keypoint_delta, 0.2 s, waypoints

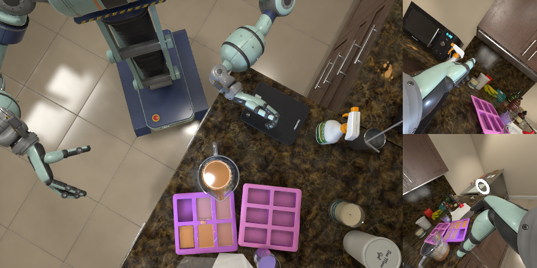R -307 723 -24, 87 49 -5, -4 -4 -100, 96, tips 15 -12 123, 21 106 124, 4 106 125, -13 107 122. L 186 854 98, 15 23 -96, -98 19 -10, 0, tips 64 -96 80, 23 -80 105, 4 -84 111, -13 -78 106. Camera 1921, 1 99 10, 100 -1 0

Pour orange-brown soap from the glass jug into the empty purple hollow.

R500500500500500500500500500 L500500500t499500500i500500500m500500500r500500501
